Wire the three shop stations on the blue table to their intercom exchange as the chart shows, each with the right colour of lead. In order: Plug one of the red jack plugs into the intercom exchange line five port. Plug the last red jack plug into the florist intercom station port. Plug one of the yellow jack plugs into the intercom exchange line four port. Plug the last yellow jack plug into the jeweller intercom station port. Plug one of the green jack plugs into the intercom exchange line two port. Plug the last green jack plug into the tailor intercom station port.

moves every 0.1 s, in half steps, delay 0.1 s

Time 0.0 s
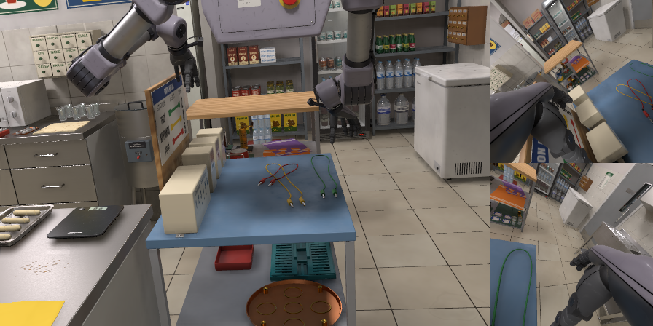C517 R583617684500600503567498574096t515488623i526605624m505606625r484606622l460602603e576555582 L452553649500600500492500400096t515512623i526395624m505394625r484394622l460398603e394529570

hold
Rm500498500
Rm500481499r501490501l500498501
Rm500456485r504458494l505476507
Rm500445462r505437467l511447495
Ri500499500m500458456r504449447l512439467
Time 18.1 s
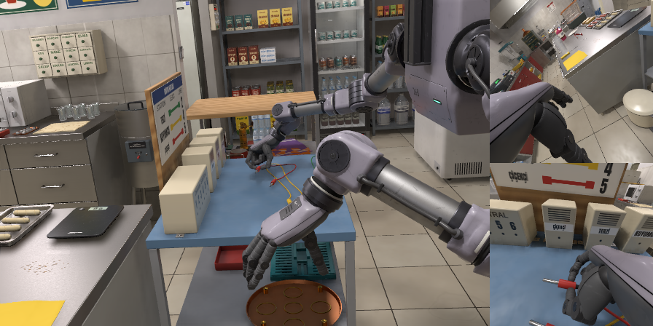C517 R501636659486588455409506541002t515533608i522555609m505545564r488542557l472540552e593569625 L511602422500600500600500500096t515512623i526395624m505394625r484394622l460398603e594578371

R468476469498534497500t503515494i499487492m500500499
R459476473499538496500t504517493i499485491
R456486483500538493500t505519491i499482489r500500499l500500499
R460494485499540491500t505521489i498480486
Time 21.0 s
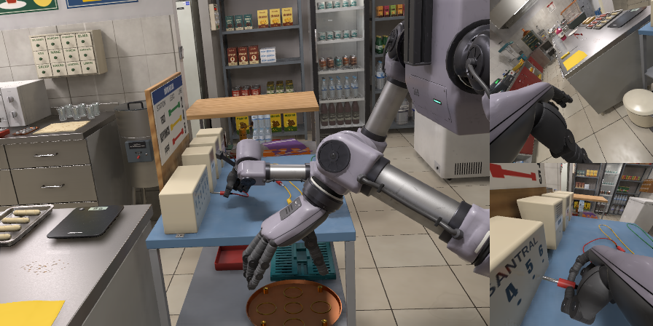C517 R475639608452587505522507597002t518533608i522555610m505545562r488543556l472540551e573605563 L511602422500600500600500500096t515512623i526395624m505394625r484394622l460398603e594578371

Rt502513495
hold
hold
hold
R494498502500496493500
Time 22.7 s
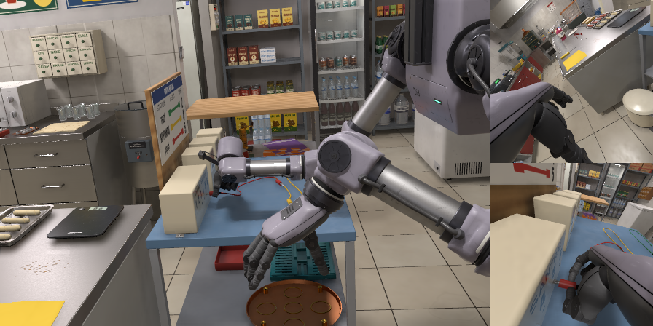C517 R466638609461592504523505597002t516534608i522555610m505545562r488543556l472540551e558598563 L511602422500600500600500500096t515512623i526395624m505394625r484394622l460398603e594578371

R456490500501506502500t507522488i499479484
R467492499t507524487i499477482
R477492499t505524486i498477481
R486494500500492503500
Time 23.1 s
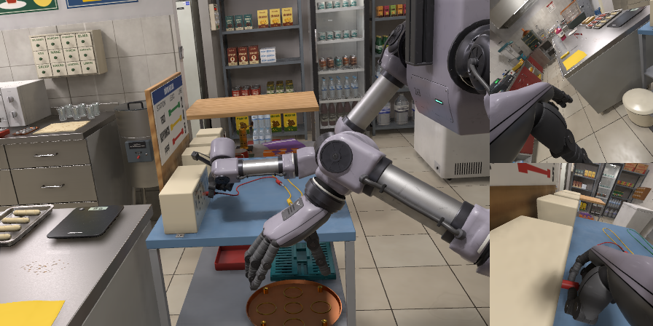C517 R463638609461592506527505596001t513534607i522555609m505545563r488543556l472540551e553594562 L512602422500600500600500500096t515512623i526395624m505394625r484394622l460398603e594578371

R496496501500486503500
R500496500
R497498500
hold
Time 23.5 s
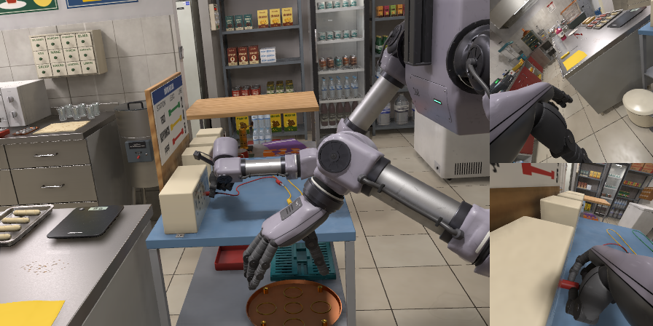C517 R462638609460592504522505597000t512535607i522556610m505545563r488543556l472540551e555596562 L511602422500600500600500500096t515512623i526395624m505394625r484394622l460398603e594578371

hold
R497498500t504513494i499486491
R500498500t500500499i500499500
R501500502t500499500i500501500
R503498500500496500500
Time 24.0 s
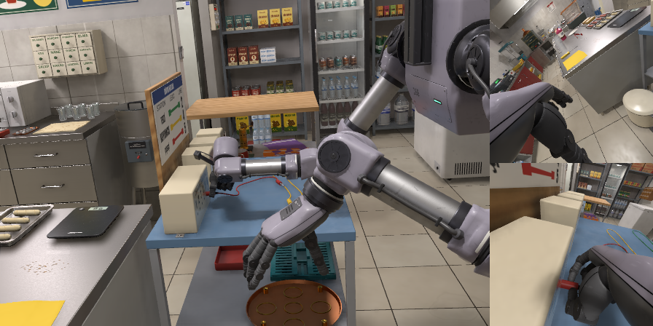C517 R463638609460592504522505597002t512533607i522556611m505545563r488543556l472540551e556597562 L511602422500600500600500500096t515512623i526395624m505394625r484394622l460398603e594578371

R512484499500494500500t500500499i500501500
R522466499498490501500
R533450501498482501500t500496500i500505499m500500501r500499501l500500501
R543444501498474501500t502494501i501508499m500499505r500498505l500499504
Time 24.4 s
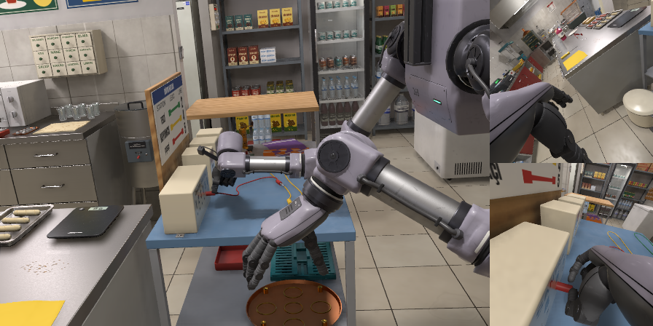C517 R466633609459591501516506598003t512533606i522558611m505545563r488543556l472540551e559599564 L511602422500600500600500500096t515512623i526395624m505394625r484394622l460398603e594578371

R551454503500466500500m500498507r500497506l500499504
R553470506497462500500t502498501i500503500m500499508r500498507l500499504
R550486521497460500500m500500506r500499505l500499504
R541494537497460500500t501501501r500500504
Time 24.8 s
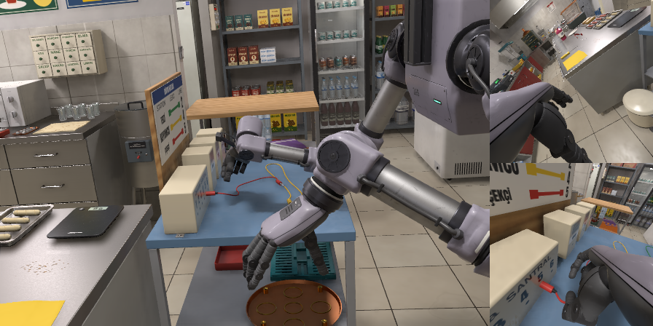C517 R476625609460591491493507600011t514528608i523565610m505543571r489540563l473539556e572603571 L511602422500600500600500500096t515512623i526395624m505394625r484394622l460398603e594578371

R535500552496460501500m500500502l500499503
R530502559496460501500l500499502
R526502560496460501500m500500501
R523502560496460501500
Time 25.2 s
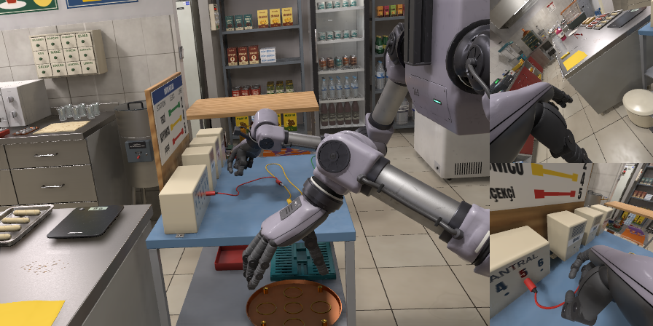C517 R483625619464591478465508593011t515528608i522564610m505543574r489540566l473538559e587600591 L511602422500600500600500500096t515512623i526395624m505394625r484394622l460398603e594578371

R522502555496460501500
R519504550497462502500
R515504546497462502500
R512504541498462501500
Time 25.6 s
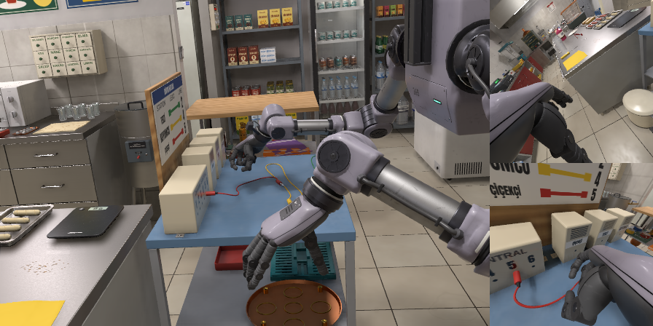C517 R487626629472590467440510580011t515528608i522565610m505543574r489540566l473538559e597587611 L511602422500600500600500500096t515512623i526395624m505394625r484394622l460398603e594578371

R509502533500462503500
R506504525500462503500
R506504518501460504500
R504504512501460504500
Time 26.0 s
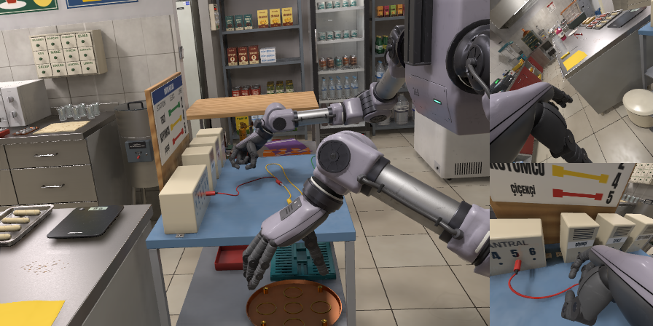C517 R489627635481590460421510560011t515528608i522565610m505543574r489540566l473538559e599577620 L511602422500600500600500500096t515512623i526395624m505394625r484394622l460398603e594578371

R505504504502460503500
R507504500502462503500
R516504501501460502500
R523504505501460502500
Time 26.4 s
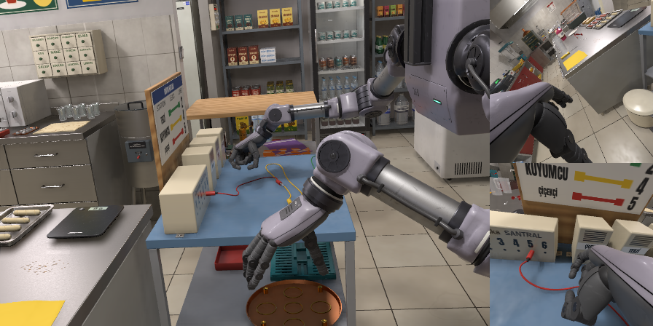C517 R491628635490590457407507536011t515528608i522565610m505543574r489540566l473538559e597573622 L511602422500600500600500500096t515512623i526395624m505394625r484394622l460398603e594578371

R535504512501460502500
R547506518500460500500
R560506528499460498500
R567504535497462500500
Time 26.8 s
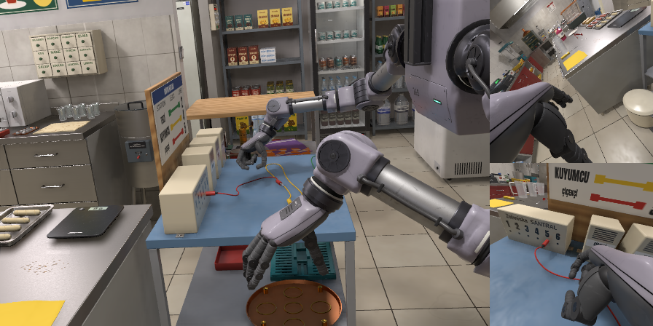C517 R499629638502590456401506509011t515528608i522565610m505543574r489540566l473538559e595568625 L511602422500600500600500500096t515512623i526395624m505394625r484394622l460398603e594578371

R576504541497460500500
R578504543496462498500
R566504537496470498500
R547502528496478498500
